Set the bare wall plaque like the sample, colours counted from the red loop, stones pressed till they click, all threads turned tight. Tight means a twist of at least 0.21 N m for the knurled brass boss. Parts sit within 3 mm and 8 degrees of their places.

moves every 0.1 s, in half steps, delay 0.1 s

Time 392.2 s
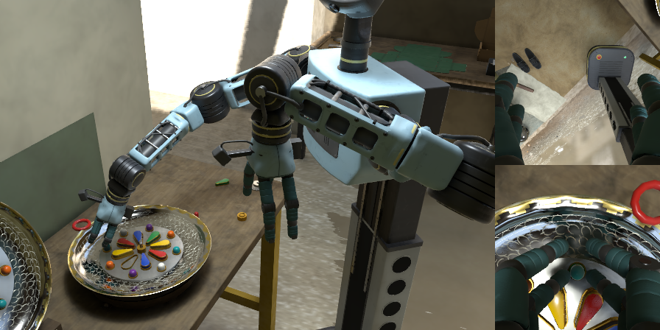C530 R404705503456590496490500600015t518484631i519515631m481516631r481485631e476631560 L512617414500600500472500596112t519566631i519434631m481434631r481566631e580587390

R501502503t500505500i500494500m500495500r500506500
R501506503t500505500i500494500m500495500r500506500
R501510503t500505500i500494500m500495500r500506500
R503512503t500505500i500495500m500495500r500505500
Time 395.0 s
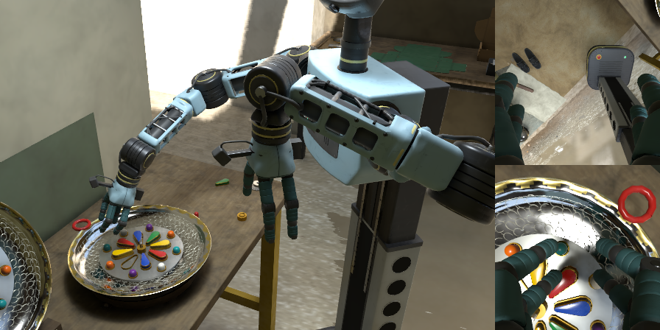C530 R411698512459590483461500592036t518474631i519526631m481525631r481475631e476628578 L512617414500600500472500596112t519566631i519434631m481434631r481566631e580587390

R604492630499380497500
R605502628499374497500
R602508624498372499500
R600512624498372499500
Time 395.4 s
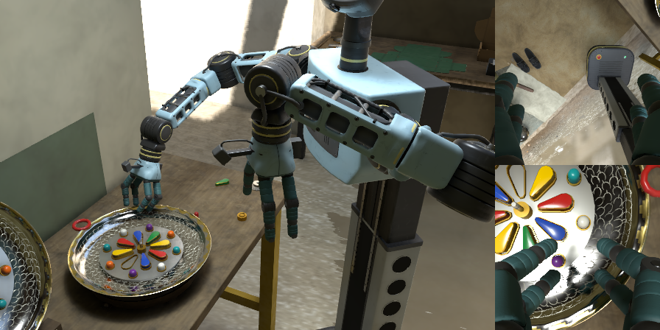C530 R427697532478590463414500551037t518473631i519526631m481526632r481474631e485623605 L512617414500600500472500596112t519566631i519434631m481434631r481566631e580587390

R598516623498372499500
R597518622498372499500
R597522622499370497500e532488533
R596522624499370497500
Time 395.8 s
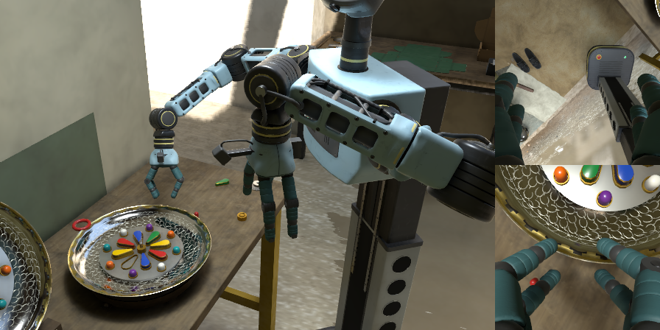C530 R443700551506591458401499485037t518473631i519526631m481526632r481474631e495621618 L512617414500600500472500596112t519566631i519434631m481434631r481566631e580587390

R595524626499370497500
R595528630500372496500
R595530632500372496500
R595534637502372496500
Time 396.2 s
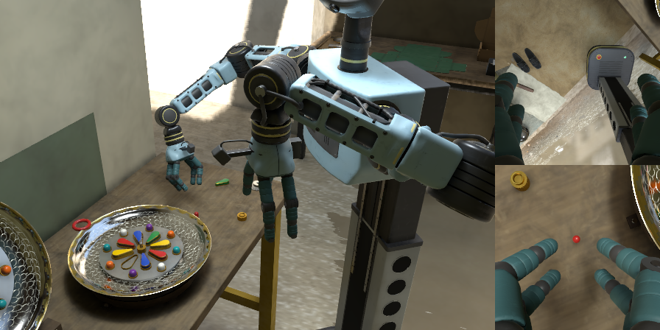C530 R458704571531591471433499426037t518473631i519526631m481526632r481474631e499620622 L512617414500600500472500596112t519566631i519434631m481434631r481566631e580587390

R595536641501372498500
R596540644501374498500
R592542644501378498500
R589544641501388498500
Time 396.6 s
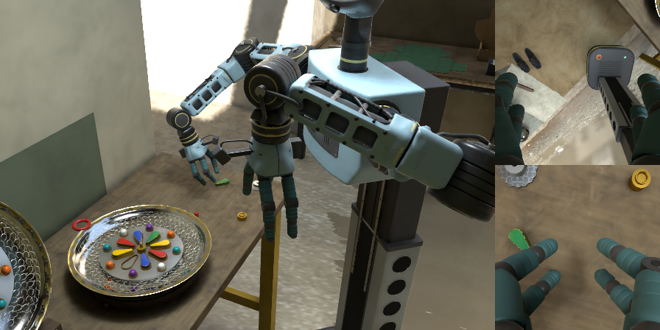C530 R473710593542591497495500400037t518473631i519526631m481526632r481474631e504619626 L512617414500600500472500596112t519566631i519434631m481434631r481566631e580587390

R582542627503404499500
R566536603503428499500
R548528572503454499500
R528516542
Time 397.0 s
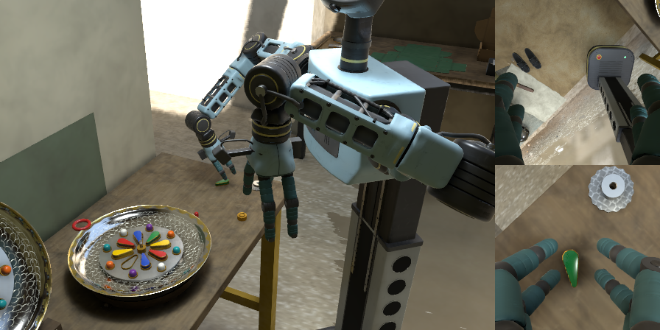C530 R484717613538591518543500410037t518473631i519526631m481526632r481474631e512616630 L512617414500600500472500596112t519566631i519434631m481434631r481566631e580587390

hold
R506502507500496500500
hold
hold
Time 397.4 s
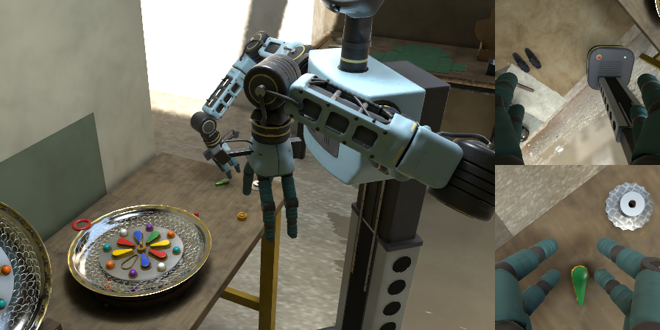C530 R486718617537590521549500413037t518473631i519526631m481526632r481474631e514615631 L511617414500600500472500596112t519566631i519434631m481434631r481566631e579587390

hold
R500516496500498500500t500502499i500497499m500496499r500503499
R499530493499496502500t500506499i500492498m500491498r500508498
R499538493t500502499i500497499m500496499r500503499
R500534496t500505499i500493499m500492498r500507499
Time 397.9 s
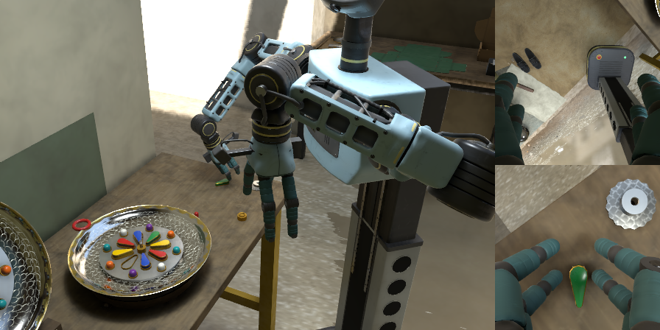C530 R486721616537590521550500413030t518477631i519523630m481522631r481477630e513616631 L512617414500600500472500596112t519566631i519434631m481434631r481566631e580587390

R501524498t500499501i500502501m500503501r500498501
Rt500499501
hold
hold
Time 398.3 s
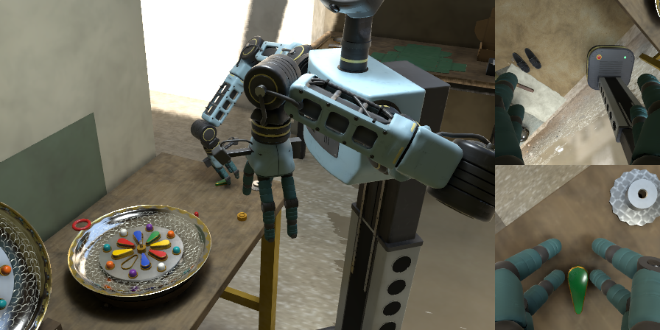C530 R486725616537591522551500414029t518477631i519522631m481522631r481478631e511618629 L512617414500600500472500596112t519566631i519434631m481434631r481566631e580587390

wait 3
R501500498
R502500496
hold
hold
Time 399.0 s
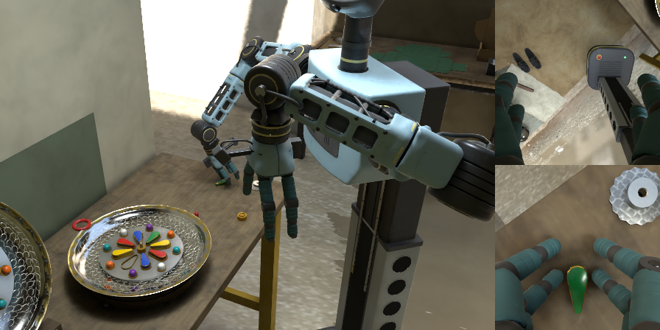C530 R486725615536591522551500414031t518476631i519523631m481523631r481477631e511619629 L512617414500600500472500596112t519566631i519434631m481434631r481566631e580587390

hold
R502500501t500505500i500495500m500495500r500504500
R502502501
Rt500505500m500495500r500504500
Rt500505500i500495500m500495500r500504500
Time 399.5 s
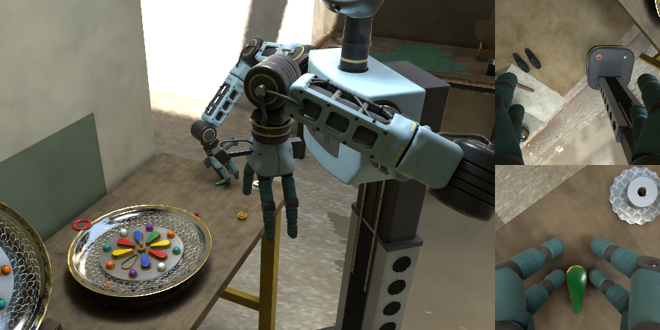C530 R486725615536591522551500414023t518481631i519520631m481520631r481479631e511619629 L512617414500600500472500596112t519566631i519434631m481434631r481566631e580587390

Rt500505500i500495500m500495500r500504500
Rt500501500i500498500m500499500r500501500
Rt500502499i500496499m500494498r500505499
Rt500505498i500492497m500489496r500510497
Rt500508497i500488495m500485494r500515495
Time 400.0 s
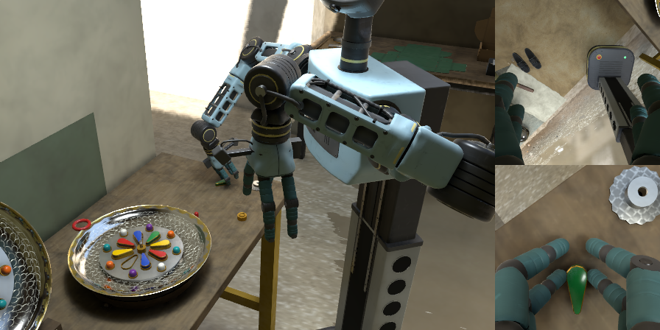C530 R486725615536591522551500414015t518484631i519516631m481518632r481481631e511619629 L512617414500600500472500596112t519566631i519434631m481434631r481566631e580587390

Rt500507497r500514494
R502498501m500486494
R502486501t500501499i500498499
R502472494500502500500
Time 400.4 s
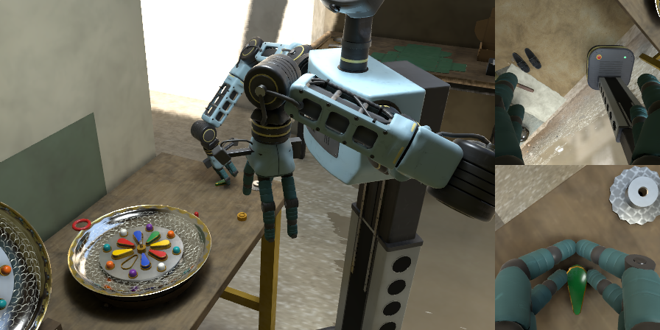C530 R486725615536591522551500414000t518492628i519506627m481516631r481482631e511619629 L512617414500600500472500596112t519566631i519434631m481434631r481566631e580587390

R509460458500514500500t500495502i500507503m500495499r500505499
R513452417500530500500t500497501i500504501m500491497r500509497
R506446377500548500500t500501499i500498499m500486494r500514495
R492442352498562499500e468506483
